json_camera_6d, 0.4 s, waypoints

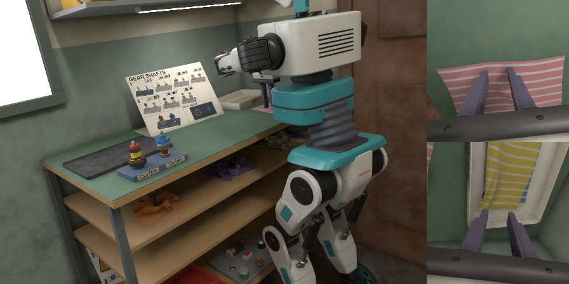R 251 -343 1945, -7 78 63, -76 -45 48, 36. L 273 -174 1673, 18 92 35, -61 -18 77, 36. Base. Camera 429, -14 -94 -31
{"right": {"position": [0.251, -0.343, 1.945], "rotation": [-0.651, 0.441, -0.618, -0.756, -0.451, 0.475], "gripper": 0.036}, "left": {"position": [0.273, -0.174, 1.673], "rotation": [-0.773, 0.355, -0.526, -0.607, -0.176, 0.775], "gripper": 0.036}, "base": [0.000, 0.000, 0.000]}

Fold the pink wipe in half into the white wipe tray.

{"right": {"position": [0.252, -0.343, 1.945], "rotation": [-0.651, 0.441, -0.618, -0.756, -0.451, 0.475], "gripper": 0.036}, "left": {"position": [0.276, -0.172, 1.676], "rotation": [-0.769, 0.376, -0.518, -0.608, -0.178, 0.774], "gripper": 0.036}, "base": [0.000, 0.000, 0.000]}
